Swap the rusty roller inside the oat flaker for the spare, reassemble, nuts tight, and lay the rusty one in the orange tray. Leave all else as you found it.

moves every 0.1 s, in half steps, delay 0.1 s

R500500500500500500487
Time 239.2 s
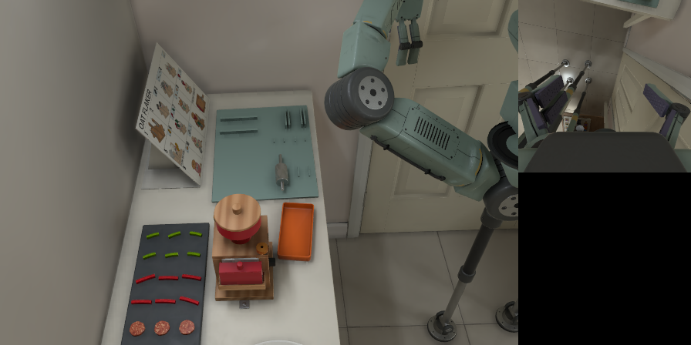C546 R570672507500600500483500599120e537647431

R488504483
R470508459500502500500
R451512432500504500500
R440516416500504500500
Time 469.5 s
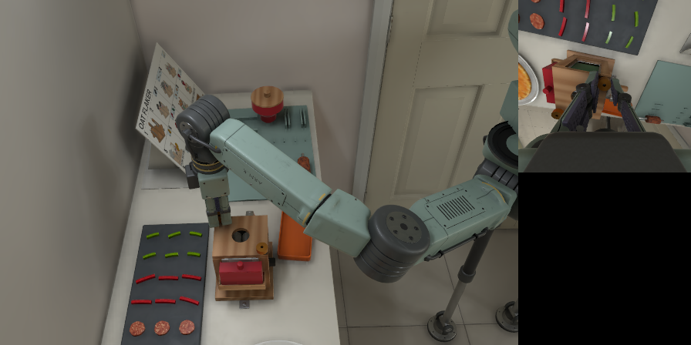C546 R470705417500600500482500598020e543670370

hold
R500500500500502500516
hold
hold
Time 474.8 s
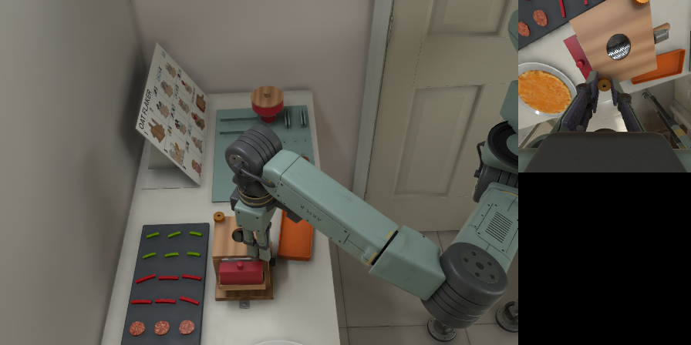C546 R492705397500600500539500592020e565668350

R501474550500496500500
R502468592501494502500
R502464633506494505500
R504496505500500500500 B500500500
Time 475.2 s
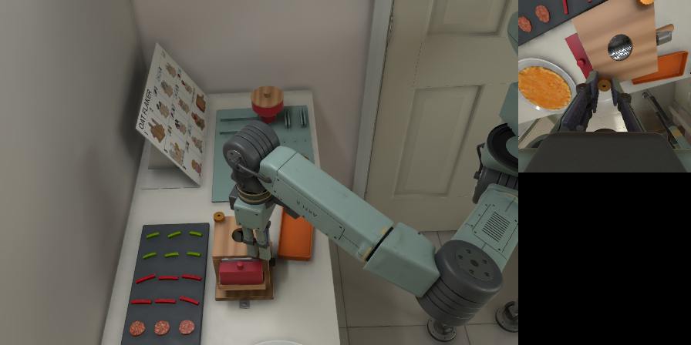C546 R491705397502600495535504594020e563666351

hold
hold
hold
hold
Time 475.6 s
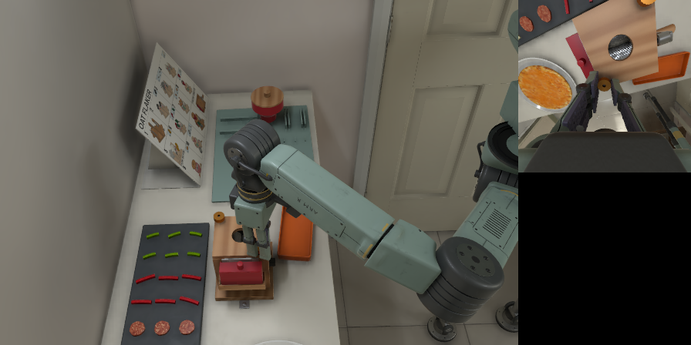C546 R491705397501600495535504594020e563666351

R502496508
R502496506
R501496502
R498498501
R498498501500500500516
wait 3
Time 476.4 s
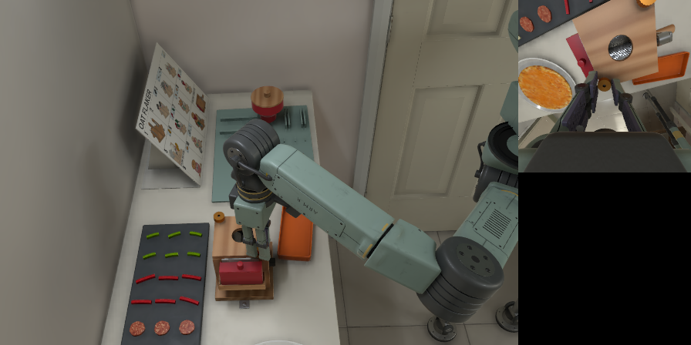C546 R491705397501600495535504594030e563666351

hold
hold
R500498500
R500486500
R501470504
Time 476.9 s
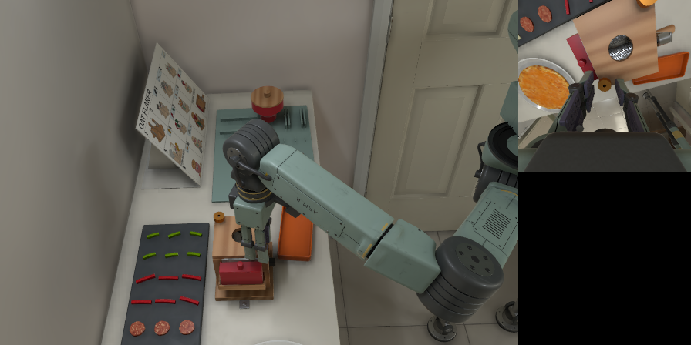C546 R491705397501600495535504594036e563666352

R501458523500496500500
R501456548500494500500
R501464582500494500500
R501478602500492500500
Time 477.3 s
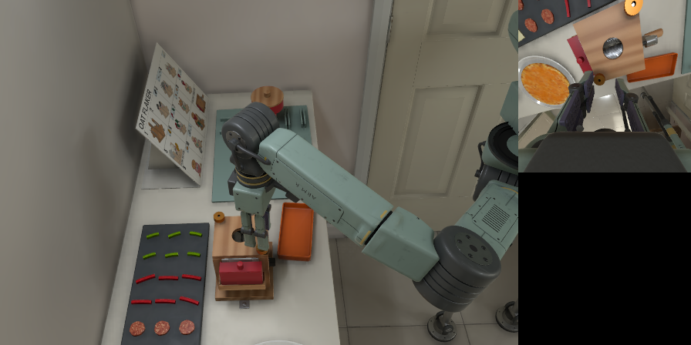C546 R491697404501600495532504595036e559661357

R502488611503492501500
R502496613503492501540
R502500613503492501540
R503504615500492500540
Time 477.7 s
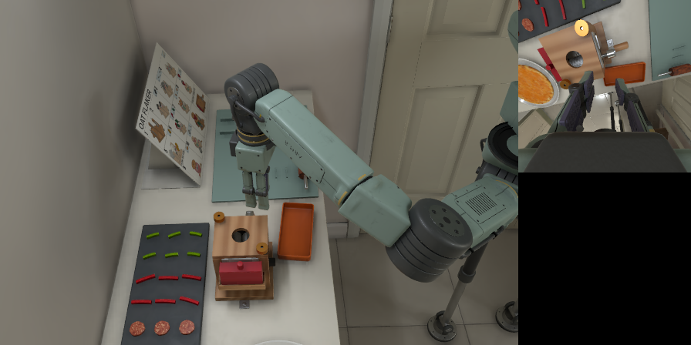C546 R492694426501600496527503596038e550658368

R502506613502492499540
R503508615503492501540
R502508613503490501540e464488572
R502510613503492501540
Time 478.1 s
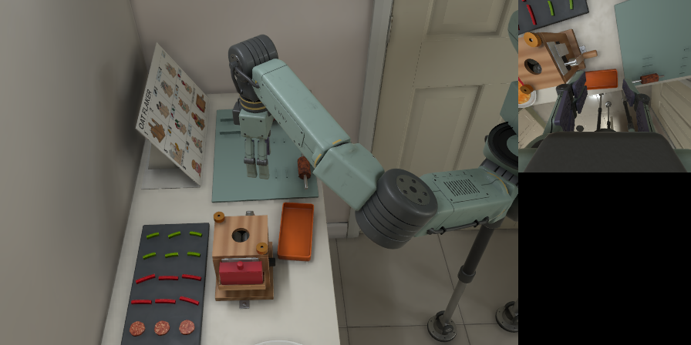C546 R492696450501600497521503598070e541655382

R502512613503492501533
R502514613503492501500
R502516613503492501500
R502518613503492501500
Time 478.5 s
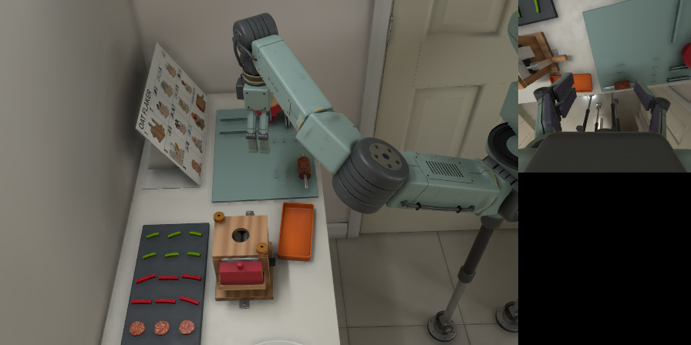C546 R493698473501600498515502599105e535656400

R502520613503492501500
R502520611501492502500
R502522613503492501500
R502524611503492501500
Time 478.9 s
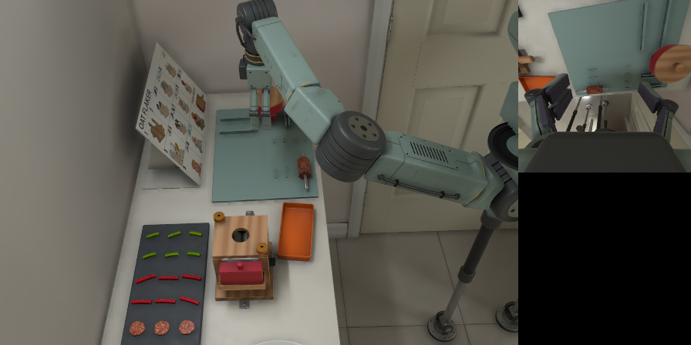C546 R493702496501600498509502600107e530658420

R502528611503492501500
R500528607503492501500
R502534604503492501500
R501540594503492501500
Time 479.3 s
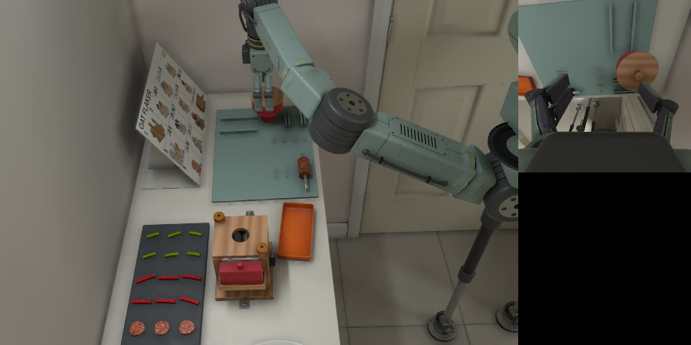C546 R494708519501600499503501600107e530663441

R500544567501494502500
R499542536
R497526511
R498510501503500501500
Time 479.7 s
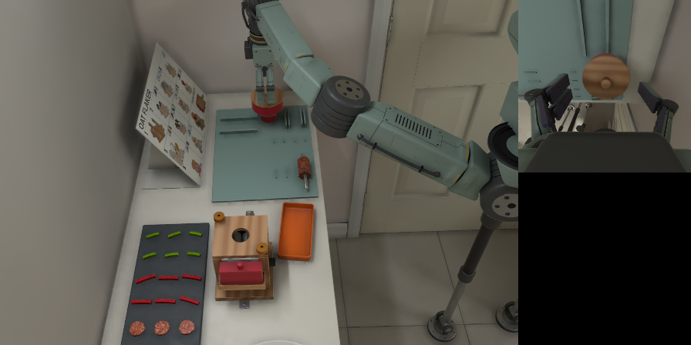C546 R494716531501600499499501600107e532668450

hold
hold
R502508499
R504518499
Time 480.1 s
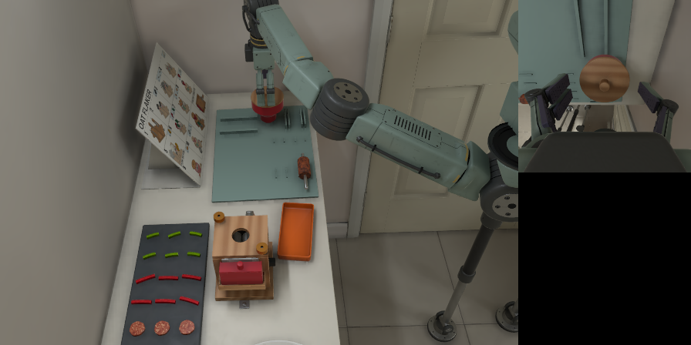C546 R494717531500600500499500600107e531668449

R504540499
R502554499e493514490
R502546499
R500522500
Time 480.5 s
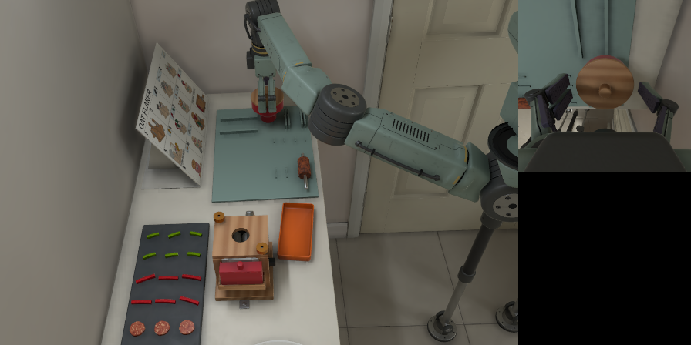C546 R495725530500600500500500600107e530671447

R500506500
hold
hold
R500500500500500500470
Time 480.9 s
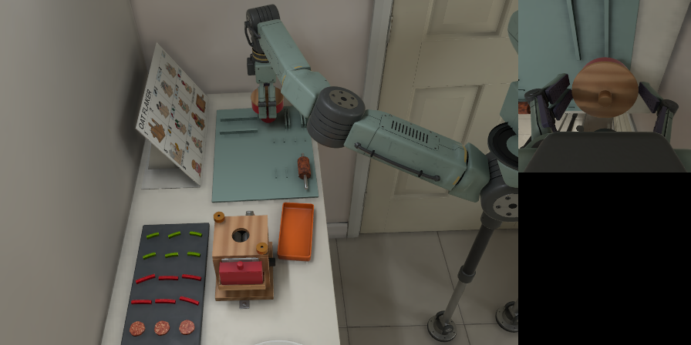C546 R495727530500600500499500600107e529671447

hold
hold
hold
hold
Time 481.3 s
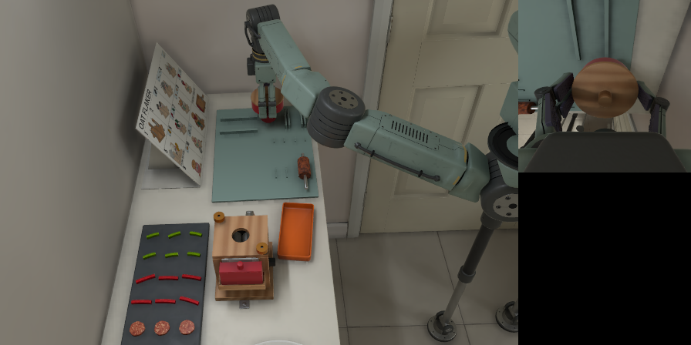C546 R495727531500600500499500600087e529671447

hold
hold
hold
hold
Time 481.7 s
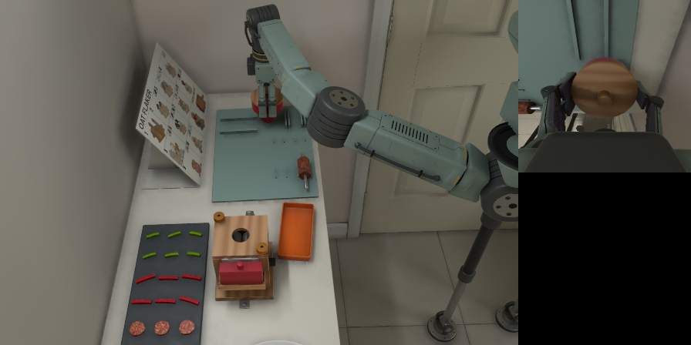C546 R495727531500600500499500600086e529671447

hold
R500498500
R500486500
R499472496
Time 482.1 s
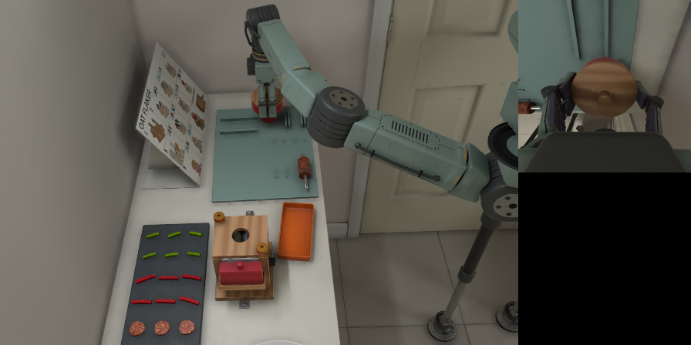C546 R494726530500600500499500600086e530671447

R498454473
R495444443
R492442414
R489446399
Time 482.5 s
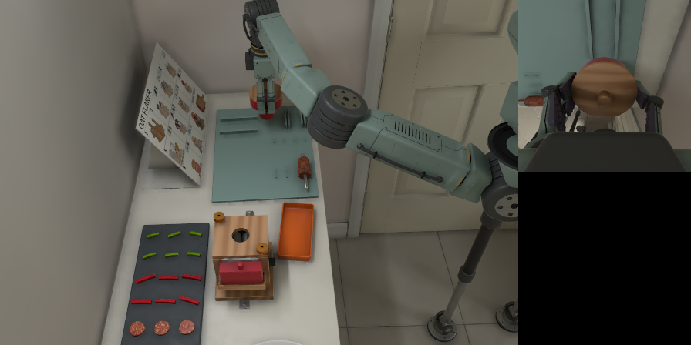C546 R494716521500600500499500600086e529665438

R488454388
R487458387
R487460387
R489462386
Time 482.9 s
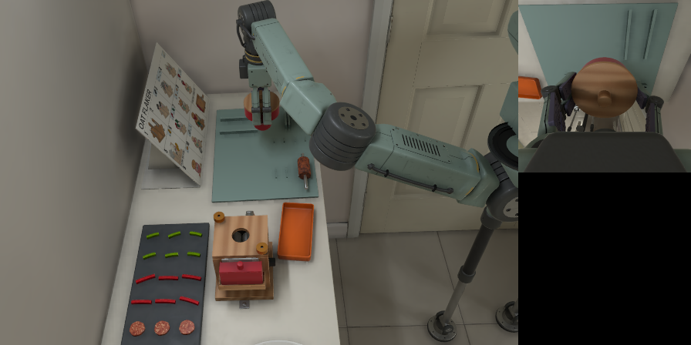C546 R491707498500600500500500600086e530659417

R488464384
R488464384
R488466382
R488468382e533484418
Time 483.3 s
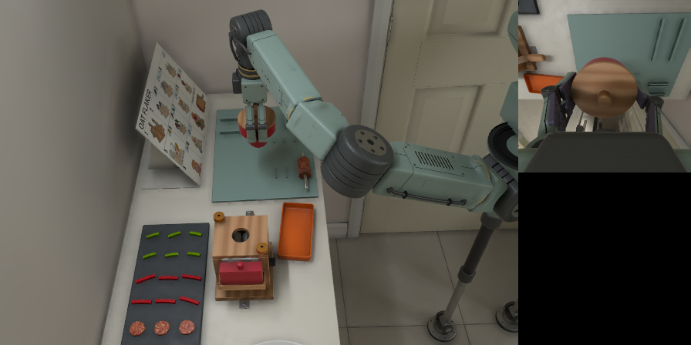C546 R489700474500600500500500600086e535656398

R486470383e535486424
R486468383e536490428
R488472384e538494433
R488474384
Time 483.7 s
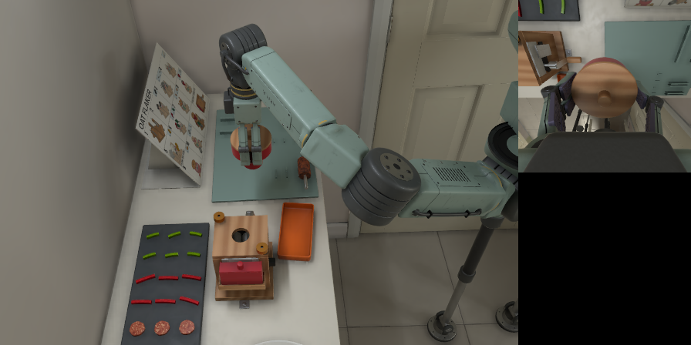C546 R486694450500600500500500600086e542654382

R489476386
R486476385
R488480382
R486484383
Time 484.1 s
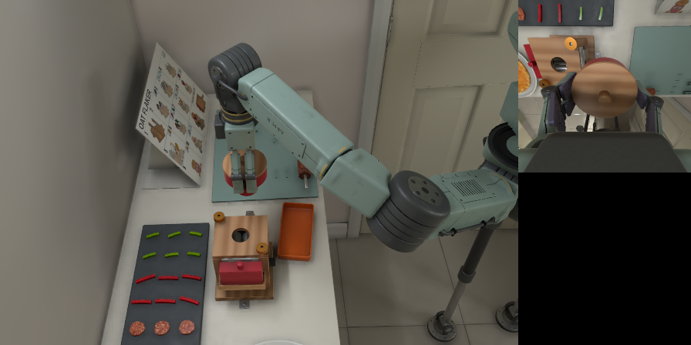C546 R483690427500600501500499600086e550655371

R489492392
R490502409
R493518439
R497528470
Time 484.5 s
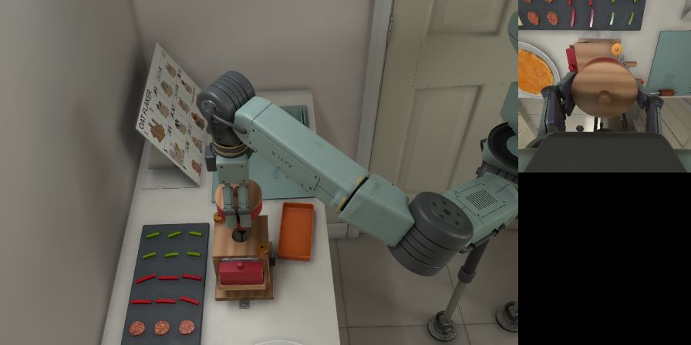C546 R481690408500600501499499600086e555657363

R499522492
R500508500
hold
hold
hold
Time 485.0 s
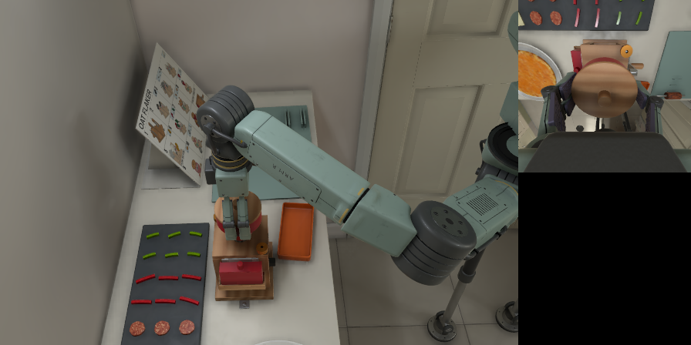C546 R481693407500600500500500600086e555659362

R499502503
R499506503
R498512501
R498516501
R500514500
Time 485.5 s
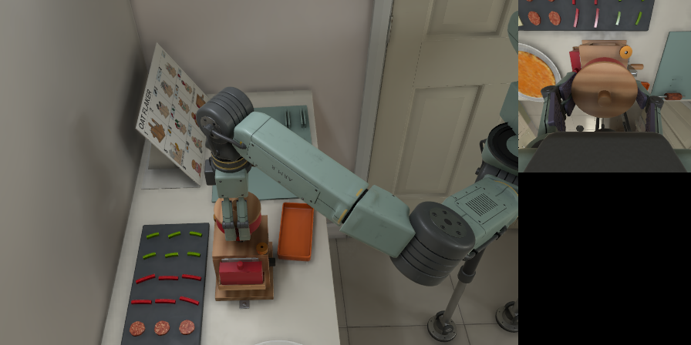C546 R481695407500600500500500600086e555660362

R500510500
hold
R500502500
hold
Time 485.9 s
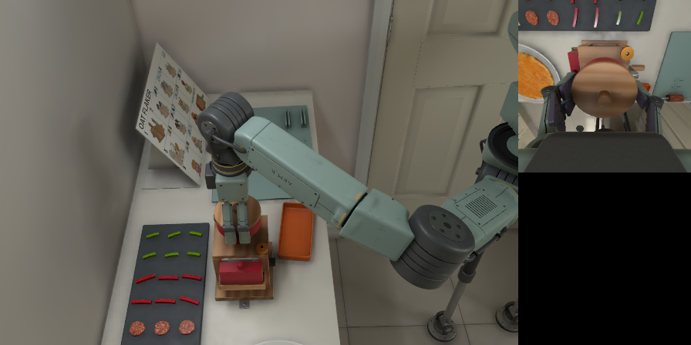C546 R481697407500600500500500600086e555660362

hold
R500504500500500500521
hold
hold
hold
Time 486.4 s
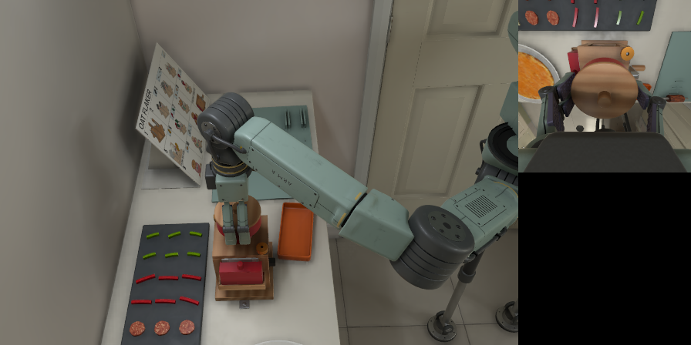C546 R481697407500600500500500600097e555661361

hold
hold
R500482500
R500450500e501470516
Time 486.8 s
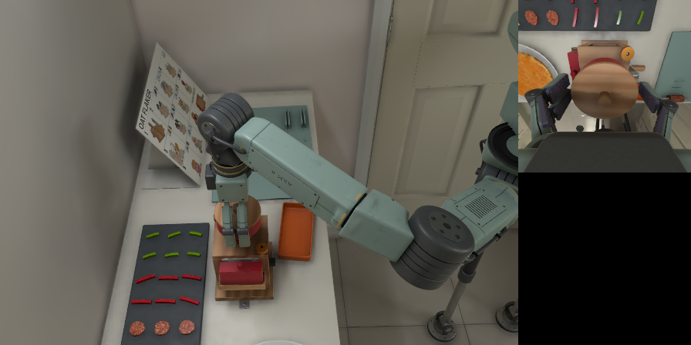C546 R481696407500600500499500600107e555660362

R504428507
R510428520
R522448541500500500460
R533472569500500500460
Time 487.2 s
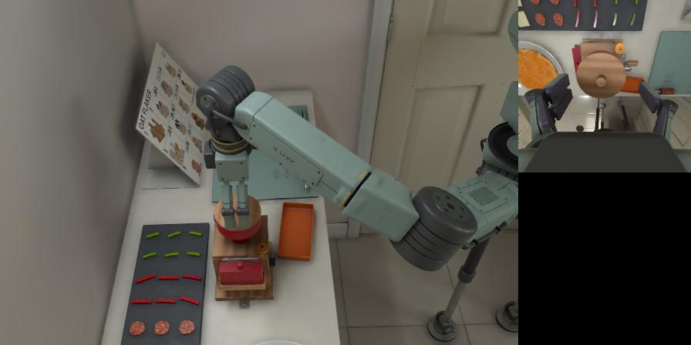C546 R483683411500600500499500600107e555653366

R542496587500500500460
R546516592500498500461
R546528592
R546536592
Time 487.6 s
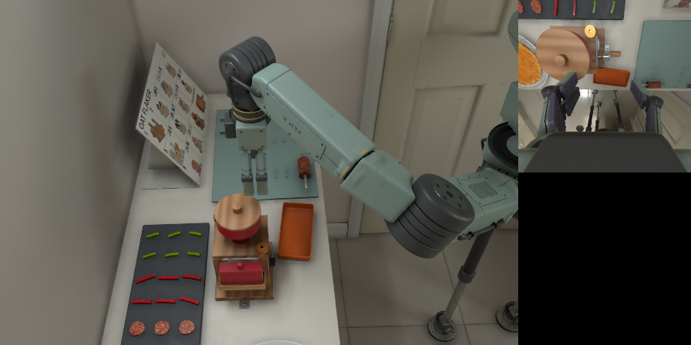C546 R492685429500600499499501600077e554651369

R545542590e469522516
R545548589e464528520
R542550587
R544554585
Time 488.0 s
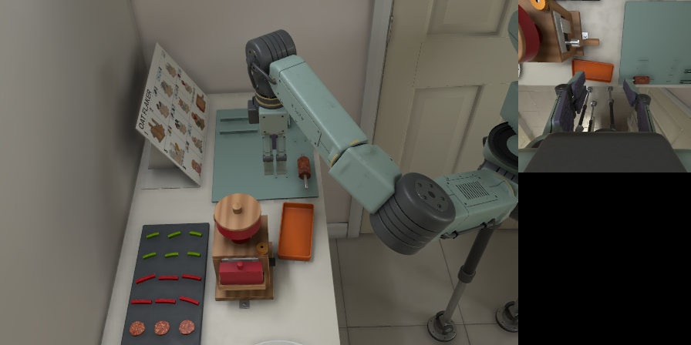C546 R501694447500600499498501600063e548655373

R543556583
R540560580501498497500e456538535
R539564578e453546538
R537568576e460536540
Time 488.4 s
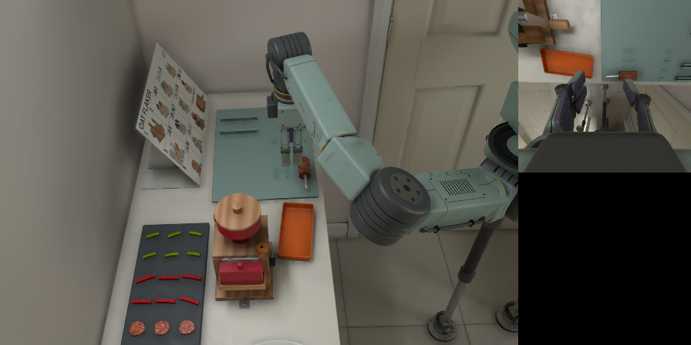C546 R510707464501600499498501600063e540660381

R535572571
R533578565
R524576549
R514564525
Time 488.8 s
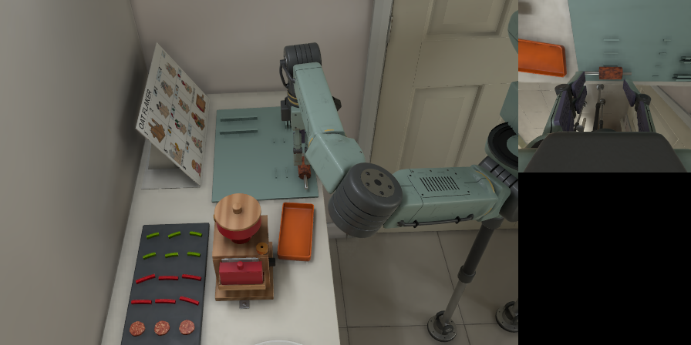C546 R516722477501600499498501600063e534665389

R505542509
R501518502
hold
hold
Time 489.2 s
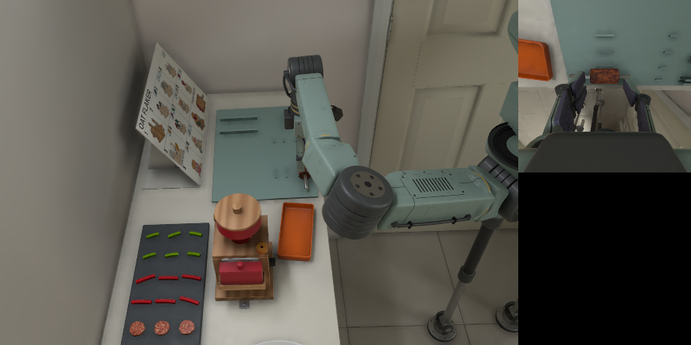C546 R517728478501600500498500600063e532668390

hold
R499516498
R499530498
R499530498
R498516501
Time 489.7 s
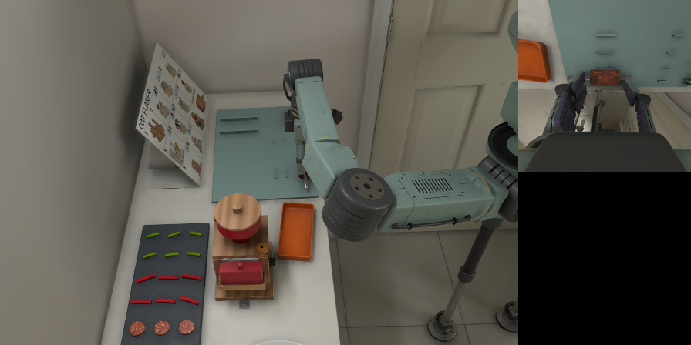C546 R517731478501600500498500600063e532670389

hold
R500502500
hold
R500500500501500502480
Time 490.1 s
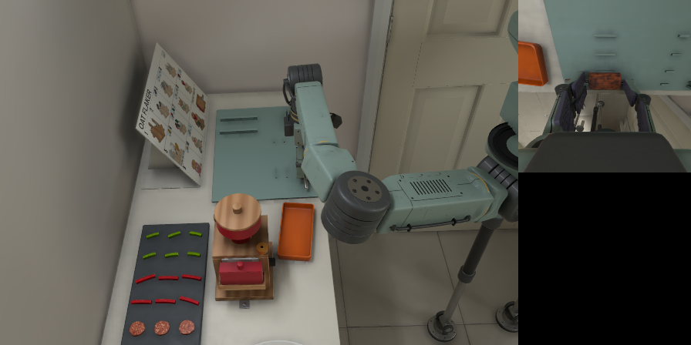C546 R517733478501600500498500600063e532670389

hold
R500500500500500500500
hold
hold
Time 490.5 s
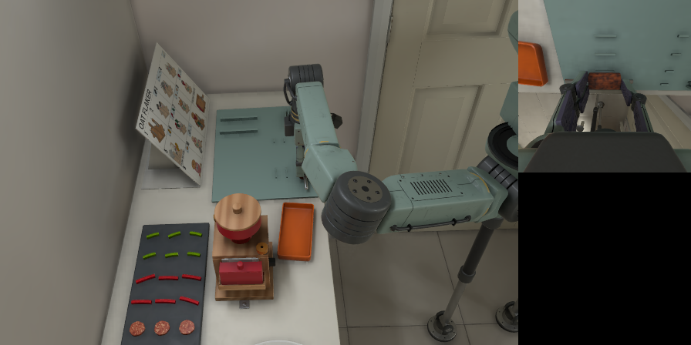C546 R517733478500600500498500600054e532670389

hold
hold
hold
hold
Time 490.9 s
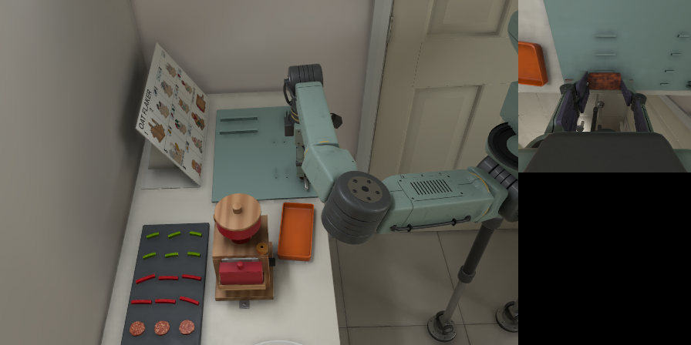C546 R517733478500600500498500600054e532670389

hold
R500492500
R500480500
R499464490
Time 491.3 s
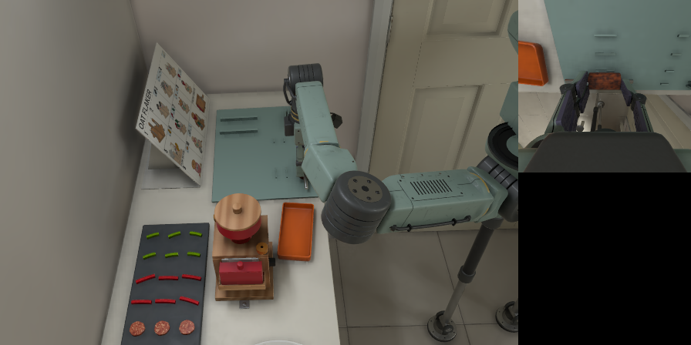C546 R517731478500600500498500600053e532670389

R495454470500504500500
R491452444500506500500
R488458422500508500500
R487468406500508500500
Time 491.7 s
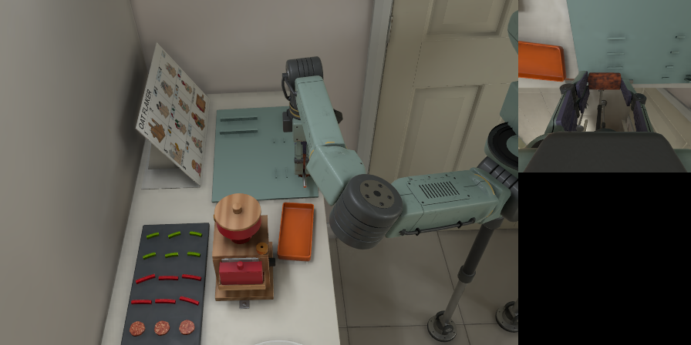C546 R515722468500600500501500600053e537667380

R485478400500508500500
R485488400500508500500
R484496396498508501500
R486508402497508499500
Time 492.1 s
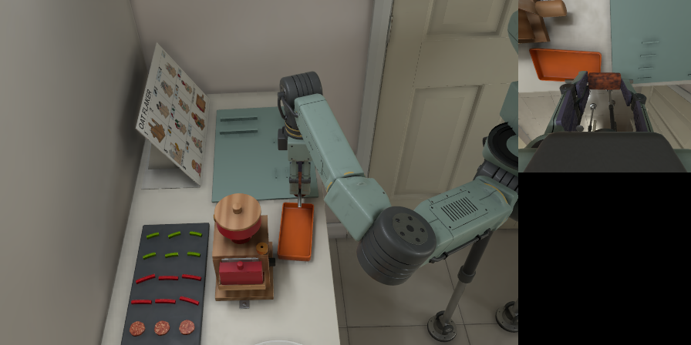C546 R512720447500600501507499600053e547670364

R487520414497506499500
R491530440500504500500
R497536470500502500500
R499530490498502501500
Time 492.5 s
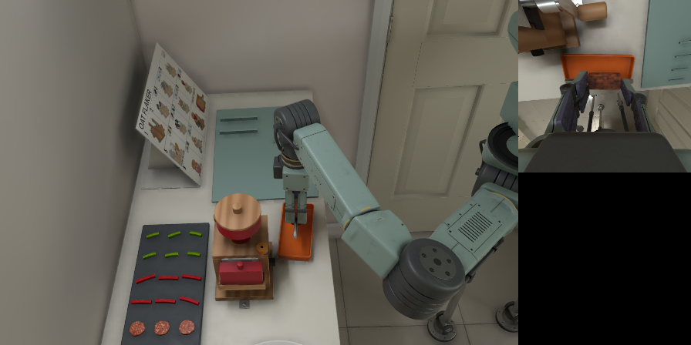C546 R510725434500600501510499599053e554675356

R500516500
hold
R500498500
hold
R500508500
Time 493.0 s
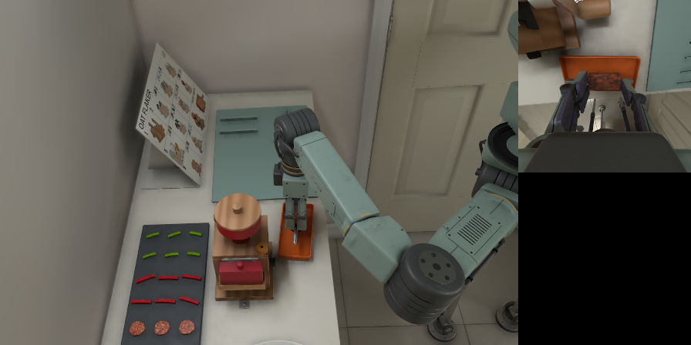C546 R510727434500600500511500599053e554676356

R498528501
R499536503
R499526503
R500512500
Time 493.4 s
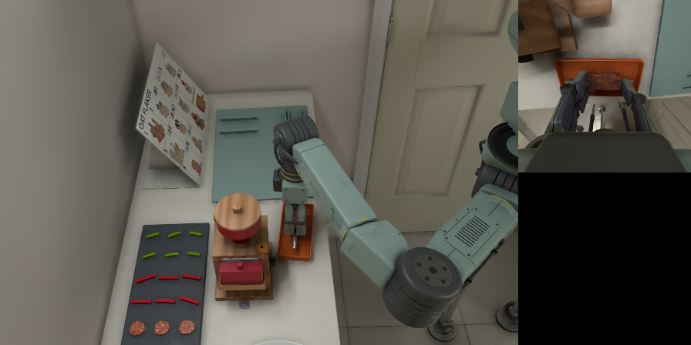C546 R510733434500600500511500599053e553679355

hold
hold
R500502500500500500510
R500502500500500500509
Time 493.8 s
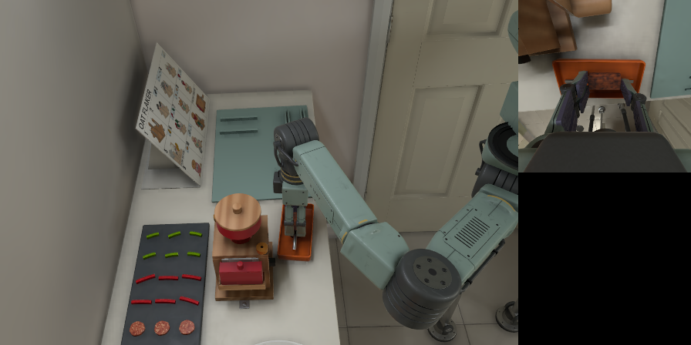C546 R510734434500600500511500599054e553679355

hold
hold
hold
hold
R500492500
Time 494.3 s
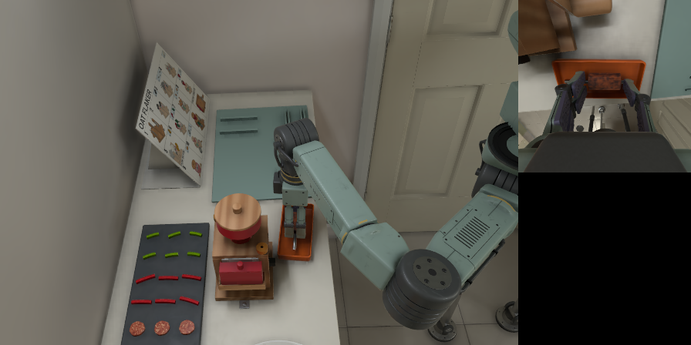C546 R510734434500600500511500599063e553679355

R500480500
R506456500
R516428499
R530408497
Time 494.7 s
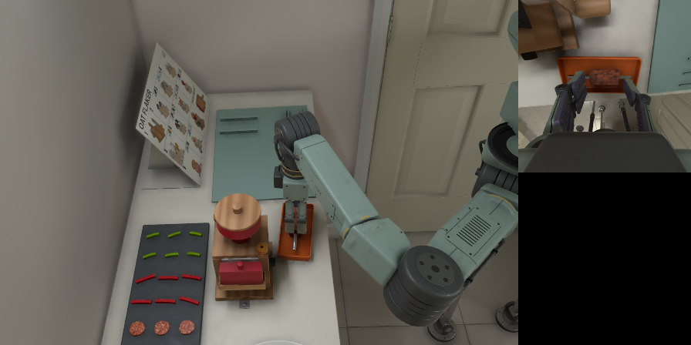C546 R511725434500600500511500599063e554675355

R543402497
R554410498e530450495
R560420498e532454494
R555440495
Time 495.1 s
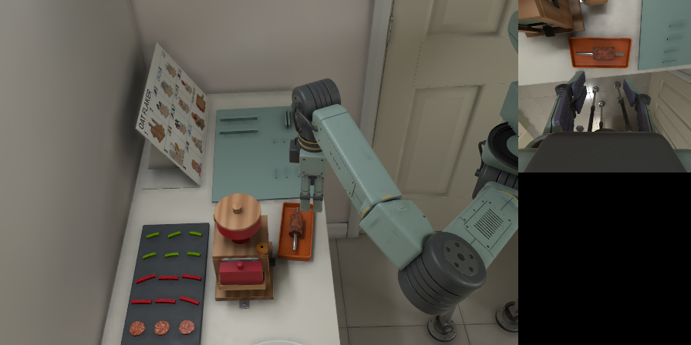C546 R521706434499600500511500599063e560665354

R541472496
R525494498
hold
hold
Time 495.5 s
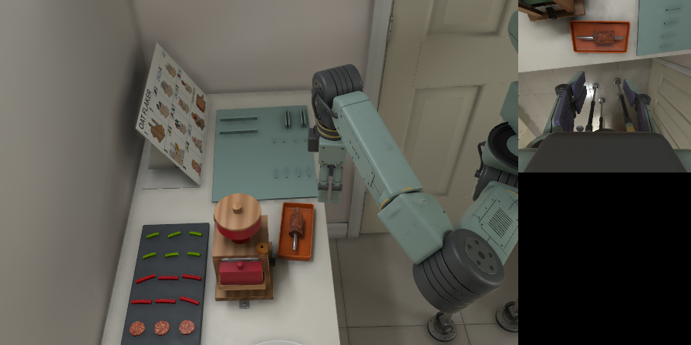C546 R527703433500600500511500599063e563663353

hold
hold
hold
hold
